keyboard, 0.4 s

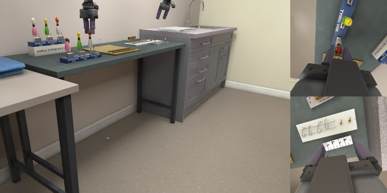R 140 57 2113, -27 94 21, 61 0 80, 94. L -316 128 1385, 0 100 0, -88 0 48, 31. Base. Camera 1099, 1 35 94, 100 -3 0

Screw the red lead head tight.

L> q48
